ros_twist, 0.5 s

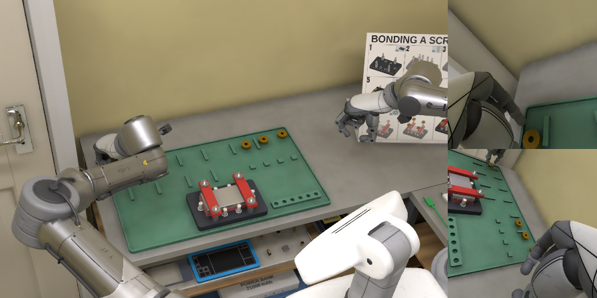R 610 -326 998, 0 0 -100, 71 71 0, 11, tips 17 32 122, 18 70 124, 7 47 80, -11 44 71. L 773 240 888, 2 1 -100, -86 -51 -2, 21, tips 14 -25 134, 16 -77 135, 7 -47 80, -11 -44 72. Base. Camera -352 408 2049, 67 -27 -69, -33 -94 5

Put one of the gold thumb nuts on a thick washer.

right_twist: {linear: {x: 0.000, y: 0.000, z: 0.000}, angular: {x: 0.00, y: 0.00, z: 0.00}}
right_gripper: {position: 0.011}
right_thumb: {thumb_x: 0.000, thumb_y: 0.000, thumb_z: 0.000}
right_index: {index_x: 0.000, index_y: 0.000, index_z: 0.000}
right_middle: {middle_x: 0.000, middle_y: 0.000, middle_z: 0.000}
right_ring: {ring_x: 0.000, ring_y: 0.000, ring_z: 0.000}
left_twist: {linear: {x: 0.000, y: 0.001, z: -0.028}, angular: {x: 0.00, y: 0.00, z: 0.00}}
left_gripper: {position: 0.011}
left_thumb: {thumb_x: 0.002, thumb_y: -0.011, thumb_z: 0.000}
left_index: {index_x: 0.001, index_y: 0.014, index_z: 0.000}
left_middle: {middle_x: 0.000, middle_y: 0.000, middle_z: 0.000}
left_ring: {ring_x: 0.000, ring_y: 0.000, ring_z: 0.000}
cmd_vel: {linear: {x: 0.000, y: 0.000}, angular: {z: 0.000}}
